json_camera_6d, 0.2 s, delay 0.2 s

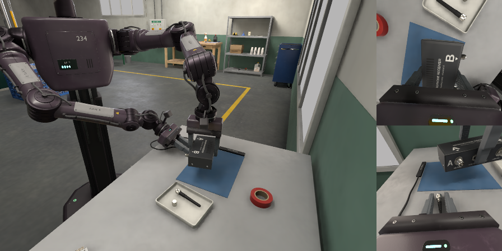R 2 96 807, 81 58 -9, -38 41 -83, 26. L 52 86 675, -2 90 44, -97 -11 19, 75. Camera 457, 1 -90 -44
{"right": {"position": [0.002, 0.096, 0.807], "rotation": [0.440, -0.708, -0.553, -0.384, 0.408, -0.828], "gripper": 0.026}, "left": {"position": [0.052, 0.086, 0.675], "rotation": [-0.225, 0.430, -0.874, -0.974, -0.115, 0.195], "gripper": 0.075}}

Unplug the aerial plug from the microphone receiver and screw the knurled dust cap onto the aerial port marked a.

{"right": {"position": [-0.017, 0.075, 0.789], "rotation": [0.454, -0.694, -0.560, -0.393, 0.408, -0.824], "gripper": 0.026}, "left": {"position": [0.052, 0.085, 0.674], "rotation": [-0.225, 0.430, -0.874, -0.974, -0.115, 0.195], "gripper": 0.065}}
